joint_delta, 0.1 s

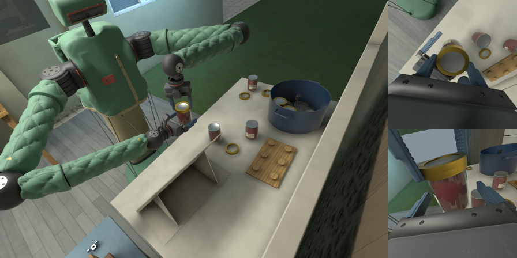R joints 82 40 -103 123 -2 15 -106, 543 125 991, -17 97 -14, 98 18 0, 110. L joints 90 47 -81 133 95 -96 -141, 545 120 1060, 0 0 -100, 73 69 0, 72. Torso joints 653. Base. Camera 1180 -261 1621, -60 40 -70, 66 74 -14

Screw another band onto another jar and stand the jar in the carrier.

R501505499501499505501500 L501500501500501499501490
